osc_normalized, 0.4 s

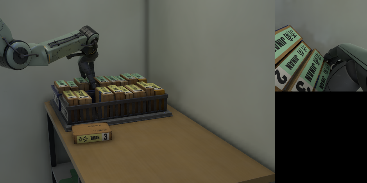R 663 319 101, 21 0 -98, 13 99 3, 115, tips 19 -15 146, 27 129 146, 5 128 150, -16 125 146. Base. Camera 68 -1221 521, 46 84 -27, 88 -48 -1

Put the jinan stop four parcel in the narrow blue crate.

[0.001, 0.002, 0.016, 0.000, 0.000, 0.000, -1.00, 0.001, -0.041, -0.014, 0.004, 0.034, -0.015, -0.006, 0.047, -0.013, 0.000, 0.020, -0.007, 0.000, 0.000, 0.000]
